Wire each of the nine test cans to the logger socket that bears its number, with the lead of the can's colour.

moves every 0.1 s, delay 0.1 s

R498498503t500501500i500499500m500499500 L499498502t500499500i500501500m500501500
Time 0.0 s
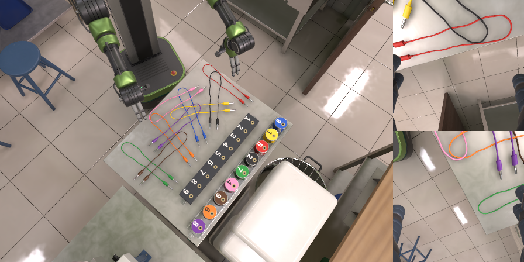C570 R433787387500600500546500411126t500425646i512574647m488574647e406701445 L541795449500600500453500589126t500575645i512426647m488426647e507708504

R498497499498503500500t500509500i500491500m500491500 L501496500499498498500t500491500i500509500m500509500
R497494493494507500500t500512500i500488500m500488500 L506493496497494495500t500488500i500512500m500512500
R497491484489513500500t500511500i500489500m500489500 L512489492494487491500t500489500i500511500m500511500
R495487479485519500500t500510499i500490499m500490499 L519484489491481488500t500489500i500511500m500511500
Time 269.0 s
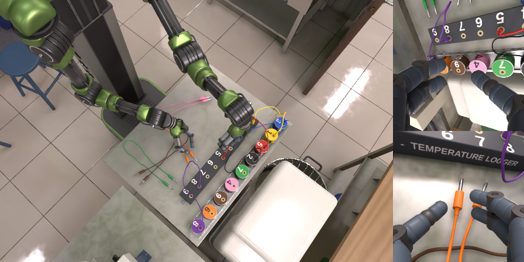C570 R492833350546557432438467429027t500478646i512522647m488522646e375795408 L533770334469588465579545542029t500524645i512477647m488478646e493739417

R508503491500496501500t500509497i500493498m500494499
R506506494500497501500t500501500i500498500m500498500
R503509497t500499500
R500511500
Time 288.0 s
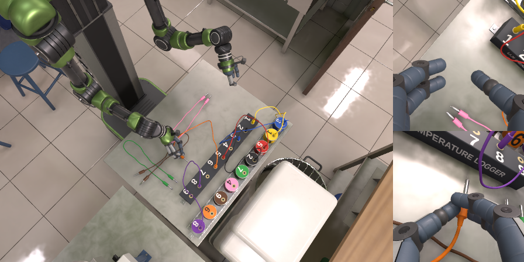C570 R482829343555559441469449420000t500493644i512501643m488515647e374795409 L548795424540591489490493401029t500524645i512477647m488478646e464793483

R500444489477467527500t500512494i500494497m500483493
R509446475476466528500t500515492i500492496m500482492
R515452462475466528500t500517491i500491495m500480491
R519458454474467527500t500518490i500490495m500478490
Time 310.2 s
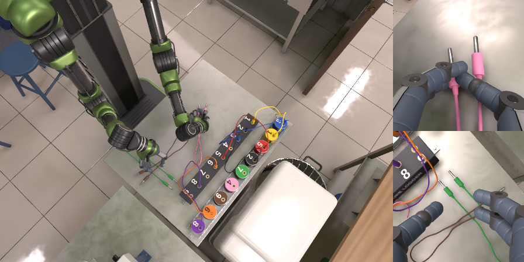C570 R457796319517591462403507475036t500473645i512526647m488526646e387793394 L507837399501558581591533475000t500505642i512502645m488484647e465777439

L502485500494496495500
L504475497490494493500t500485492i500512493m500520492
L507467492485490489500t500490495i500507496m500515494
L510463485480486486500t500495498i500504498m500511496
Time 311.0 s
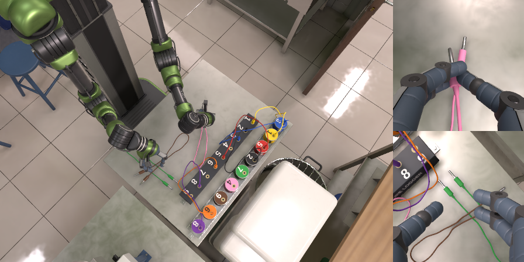C570 R457796319517591462403507475036t500473645i512526647m488526646e387793394 L513819390502584555600502493000t500506643i512501645m488484647e465779442

L521459467471479479500t500489495i500507496m500514495
L521460466471479479500t500492496i500506497m500512496
L522463466471479479500t500490495i500507496m500514495
L522466464470479479500t500492496i500505497m500512496
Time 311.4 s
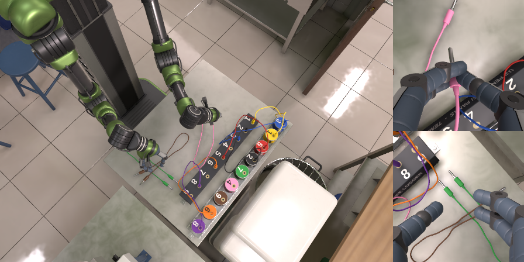C570 R457796319517591462403507475036t500473645i512526647m488526646e387793394 L520806378514596525596481521000t500506643i512501645m488484647e467777439

L523473462470479479500t500493497i500504498m500511496
L524482460470479479500
L525496459470479478500
L523510462470479479500
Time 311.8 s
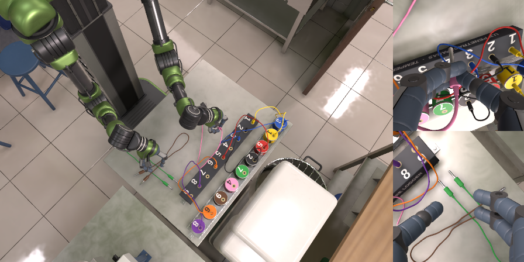C570 R457796319517591462403507475036t500473645i512526647m488526646e387793394 L529798363534594497580472552000t500506643i512500645m488484647e468774435

L518526472473481481500t500492496i500506497m500512495
L514538483478485485500t500489495i500508496m500514495
L513540492485490490500t500487494i500510495m500516494
L514534497491495494500t500485492i500511494m500518493
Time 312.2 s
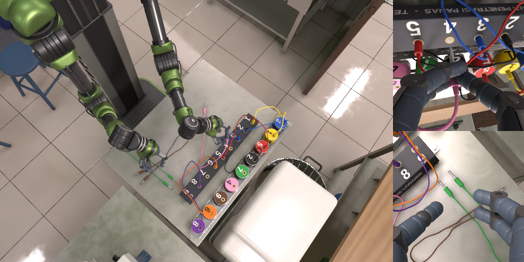C570 R457796319517591462403507475036t500473645i512526647m488526646e387793394 L535807353555581481561476575000t500506643i512501645m488484647e467772433

L514523500t500483491i500513493m500520492
L511514501498499499500t500485491i500511493m500519492
L506507501t500490495i500507496m500514494
Lt500494498i500504498m500511496
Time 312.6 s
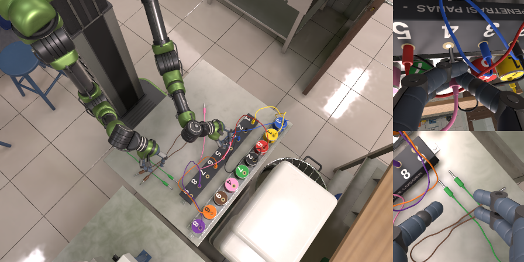C570 R457796319517591462403507475036t500473645i512526647m488526646e387793394 L540815352559578478558478579000t500505642i512502644m488484647e468772433

hold
hold
Lm500512496
hold
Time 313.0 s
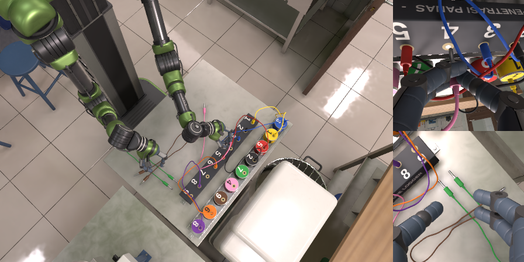C570 R457796319517591462403507475036t500473645i512526647m488526646e387793394 L540815352559578478558478579000t500506643i512501645m488484647e469771432

L500500500
L501502498499498502500
L503504497499498503500
L505505497499498503500
L505505498
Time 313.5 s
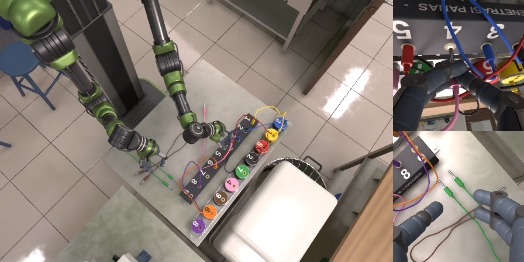C570 R457796319517591462403507475036t500473645i512526647m488526646e387793394 L541816351557579479557480580000t500506644i512501645m488484648e469770431

L504504499
L502505500
L500506501
L500506501
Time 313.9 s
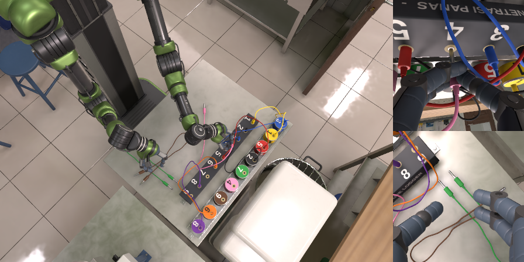C570 R457796319517591462403507475036t500473645i512526647m488526646e387793394 L542818350557579479557481580000t500506644i512501645m488484648e471768429

L499506501
L499505502
L499504502
L499505502
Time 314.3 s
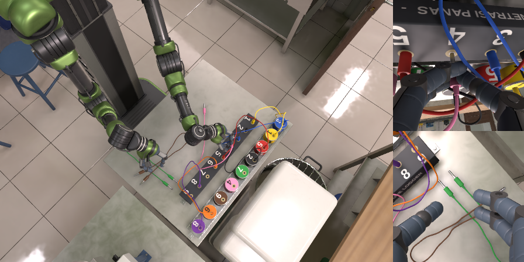C570 R457796319517591462403507475036t500473645i512526647m488526646e387793394 L542820350557579479557481580000t500506644i512501645m488484648e471768429

L500506502t500490495i500507496m500514494
L500507501t500488494i500509496m500516494
L500509502t500486493i500511495m500517493
L500507501t500484491i500512493m500519492
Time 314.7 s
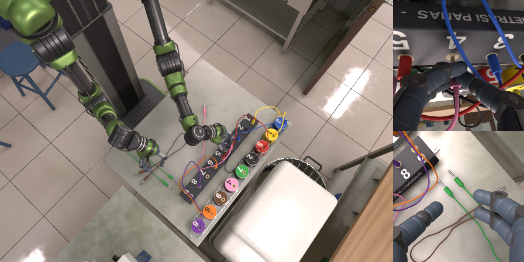C570 R457796319517591462403507475036t500473645i512526647m488526646e387793394 L542822350557579479557481580000t500506643i512501645m488485647e471768429

L500505502t500482490i500513492m500521491
Lt500481489i500514491m500522490
L500503502
Li500513492
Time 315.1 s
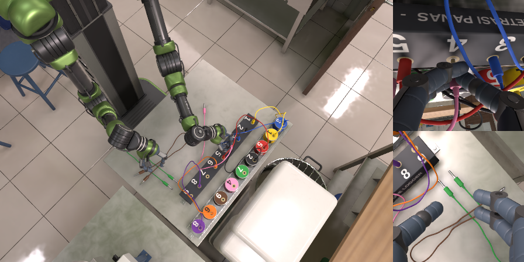C570 R457796319517591462403507475036t500473645i512526647m488526646e387793394 L542823350557579478557481580000t500505642i512503644m488485647e471767429

hold
Lt500482490
L500501502t500488494i500506496m500517493
L500499502t500501500i500493500m500507497
L501496501501500502500t500510502i500484502m500501499
L502491499502501505500t500511503i500484502m500500499
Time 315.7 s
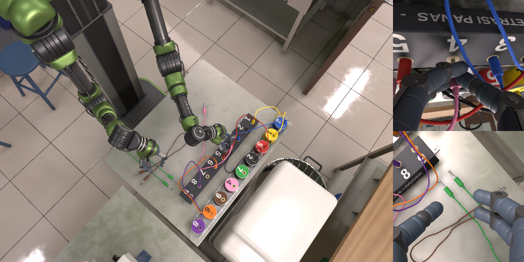C570 R457796319517591462403507475036t500473645i512526647m488526646e387793394 L542823350557579478557481580000t500506643i512501644m488485647e471767429

L502487498503501507500t500511503
L502485498503501507500t500508502
L501490499t500506502
Lt500502500
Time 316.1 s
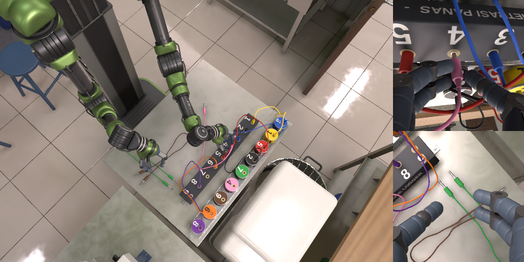C570 R457796319517591462403507475036t500473645i512526647m488526646e387793394 L542820349552583480559482579014t500517646i512486646m488485646e473765427

Lt500498499
Lt500491497i500505499m500504499
Lt500487495i500509497m500508497
Lt500483493i500512495m500512495
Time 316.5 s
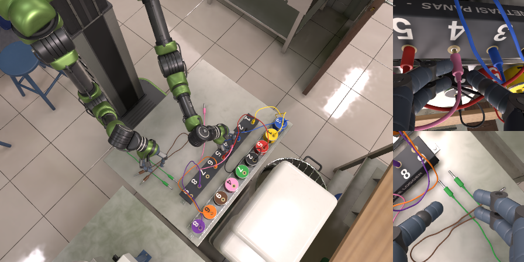C570 R457796319517591462403507475036t500473645i512526647m488526646e387793394 L543818349550584481559483579014t500517645i512486646m488485646e473764426

Lt500501502i500501501m500500501
Lt500508504i500500503m500495503
hold
Li500502501
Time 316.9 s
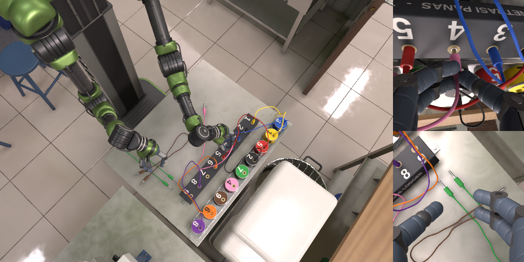C570 R457796319517591462403507475036t500473645i512526647m488526646e387793394 L543818349550584481559483579000t500509643i512493644m488490645e473764426

Lt500494498i500504498m500504499
hold
hold
Lm500503499
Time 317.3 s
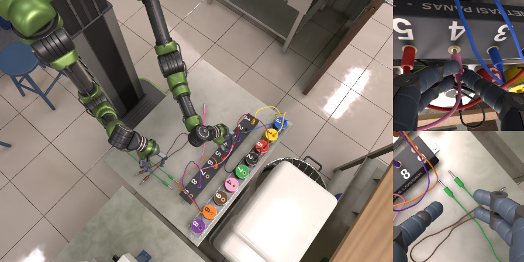C570 R457796319517591462403507475036t500473645i512526647m488526646e387793394 L542818349550584481559483579003t500511644i512493646m488489646e473764426

Lt500497499i500503499m500503499
Lt500496499m500503499
Li500504499m500503499
Lt500495498i500504499m500504499
L500501501t500494497i500504498m500505498
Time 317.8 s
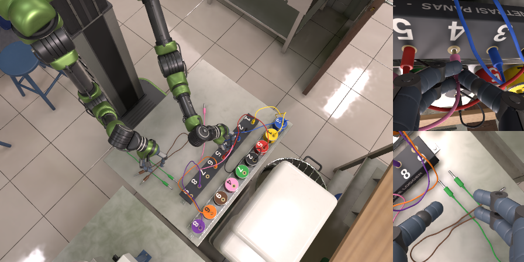C570 R457796319517591462403507475036t500473645i512526647m488526646e387793394 L542818349550584481559483579000t500508644i512496645m488491645e473764426

L500504501t500493497i500504499m500506498
L500508502t500493497i500504498m500507497
L500513502t500492497i500504498
L500517503501500501500i500505498m500508497
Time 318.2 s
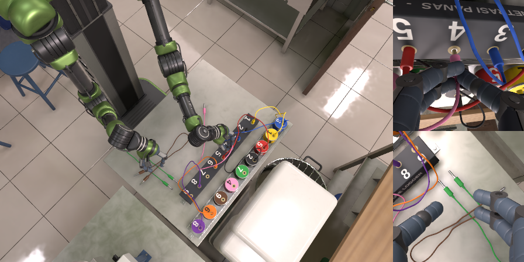C570 R457796319517591462403507475036t500473645i512526647m488526646e387793394 L543819349550584481559483579000t500507643i512498644m488492645e473764426

L500521503t500492497
L500523503t500496499i500501500m500505499
L501518502t500498500m500504499
L500512502t500500501i500498501m500501500
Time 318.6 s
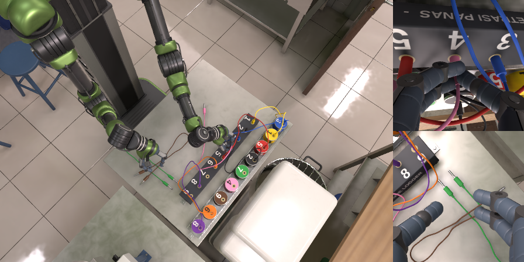C570 R457796319517591462403507475036t500473645i512526647m488526646e387793394 L543822349551584481559482579000t500507643i512499644m488492645e474763425

L500504502m500501500
L500498501
L500493501
L500492501
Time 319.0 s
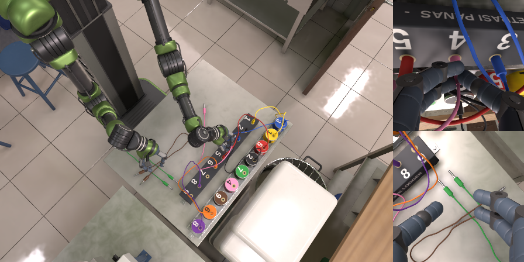C570 R457796319517591462403507475036t500473645i512526647m488526646e387793394 L542822349550584481559482579000t500508643i512498645m488492646e474763425

L500492501
Lt500497499i500501500m500503499
Lt500496498i500502499m500504498
Lt500495498m500505498
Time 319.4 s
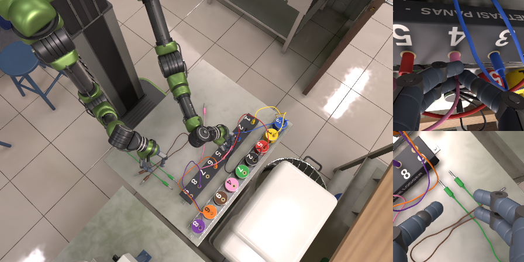C570 R458796319517591462403507475036t500473645i512526647m488526646e387793394 L542821349550585482559483579000t500508644i512497645m488491646e473764426

Lt500494498i500503499m500505498
Lt500494497i500503499m500506498
Lt500493497i500504499
Lm500506498
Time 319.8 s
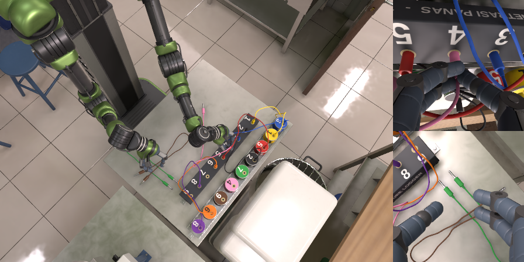C570 R457796319517591462403507475036t500473645i512526647m488526646e387793394 L543820349550585482559483579000t500507644i512498645m488492645e473764426

Lt500497499i500501500m500503499
Lt500498499i500499500m500502499
hold
Lt500499500i500498501m500501500
L500500501t500508501i500489502m500493501
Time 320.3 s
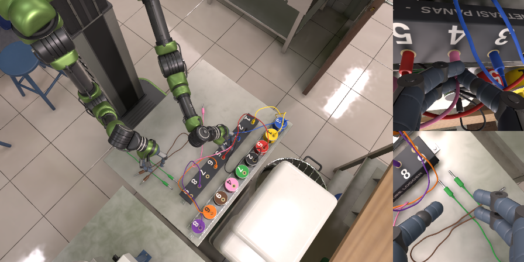C570 R457796319517591462403507475036t500473645i512526647m488526646e387793394 L543820349550585482559483579000t500508644i512498645m488492646e473764426

Lt500516502i500480502m500485501
Lt500519501i500477501m500483500
Li500476502
Li500487501
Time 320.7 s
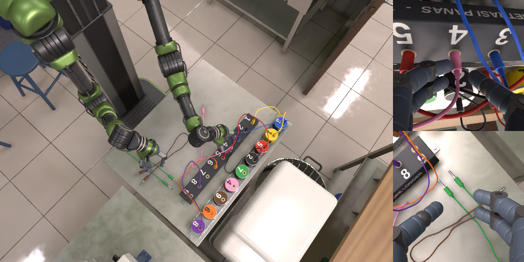C570 R457796319517591462403507475036t500473645i512526647m488526646e387793394 L542820349550585481559483579025t500523646i512481646m488479646e473764426

Lt500504500i500495500
Li500501500m500498500
Li500501500m500498501
Li500501500
L499496502
L497491503
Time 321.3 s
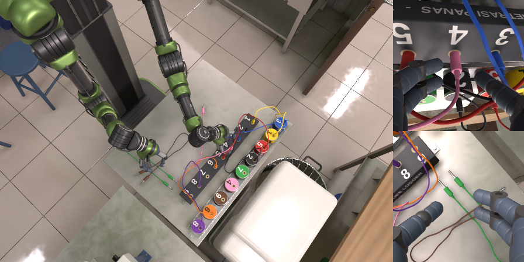C570 R457796319517591462403507475036t500473645i512526647m488526646e387793394 L543820349550585482559483579037t500528645i512474646m488474646e473764426

L494481504
L490468505t500499500
L486458510505504504500
L481453516512510509500
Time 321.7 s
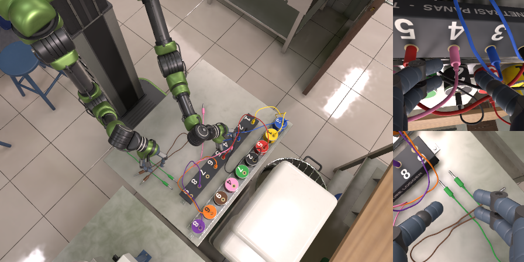C570 R457796319517591462403507475036t500473645i512526647m488526646e387793394 L541815350550585482559483579037t500528645i512474646m488473647e472766427

L478460523520516515500
L476473528526521520500
L476488531530523523500m500501499
L476499533532525524500
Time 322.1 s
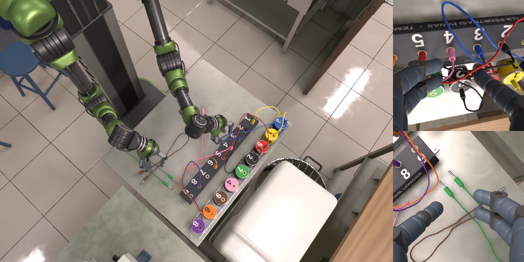C570 R457796319517591462403507475036t500473645i512526647m488526646e387793394 L535803355538592489570479568036t500527645i512474646m488473647e471768429

L476506532532525524500
L476512532531525524500
L477516530531525524500
L477520529531525524500
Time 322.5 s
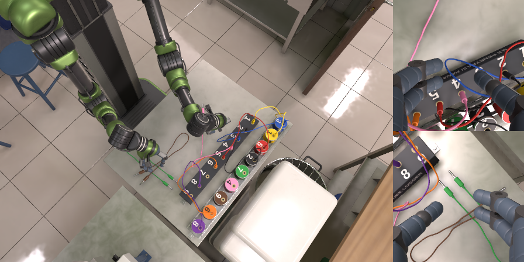C570 R457796319517591462403507475036t500473645i512526647m488526646e387793394 L525803368510597522593483532036t500527645i512474646m488474646e472767429

L478524528531525524500
L478527527531525523500
L480533527530524523500
L482540529529523522500
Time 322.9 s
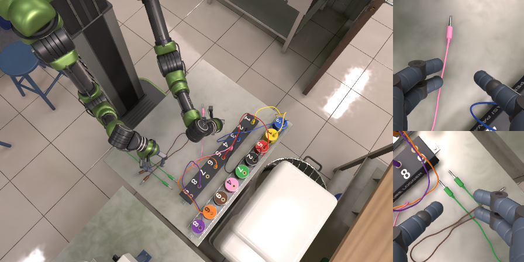C570 R457796319517591462403507475036t500473645i512526647m488526646e387793394 L518810377497586551600501504036t500527645i512474646m488474646e472766428

L486544531524519519500
L490543533517514513500
L494535529510508508500
L497526524
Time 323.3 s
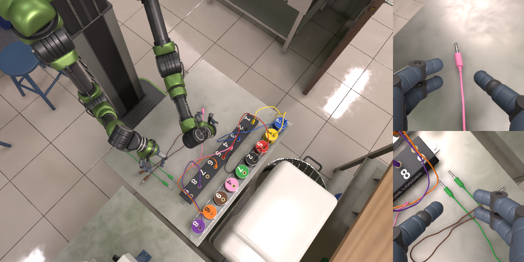C570 R457796319517591462403507475036t500473645i512526647m488526646e387793394 L512825388496561579594530483036t500527645i512474646m488474646e470766427

L499515515501502501500
L499507508500501500500
hold
hold
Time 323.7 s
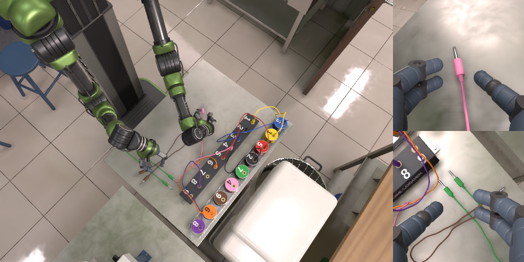C570 R457796319517591462403507475036t500473645i512526647m488526646e387793394 L511832394497557582592533480036t500527645i512474646m488474646e469770431

L499506508499500500500t500496500i500504500m500503500
L499512514498500500500t500495500i500505500m500504500
L499516518
L499515517t500495500i500505500m500504500
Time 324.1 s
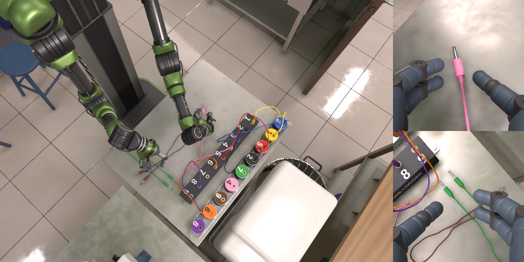C570 R457796319517591462403507475036t500473645i512526647m488526646e387793394 L511833396497558581592533480031t500525645i512476646m488476646e469772433

L499512512t500495500i500505500m500504500
L499507507t500496500i500505500
L499506505t500497501i500505500m500504501
Lt500498501i500505500m500504500
